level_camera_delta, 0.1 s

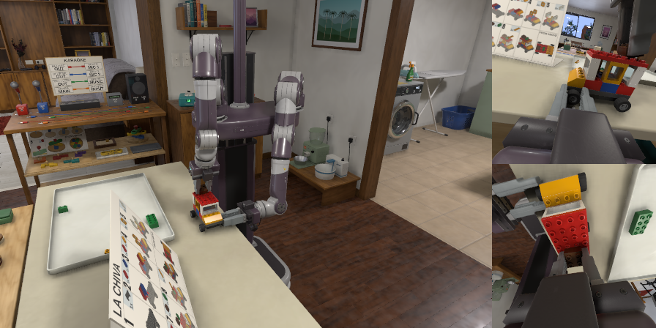R -155 544 1002, -15 95 28, -89 -1 -45, 31. L -73 640 943, -88 -1 -47, -47 1 88, 27. Base. Camera 662, 0 41 91, 100 -1 0

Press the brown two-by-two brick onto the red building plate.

R500498500499500499490 L499500500500501500473 B500500500
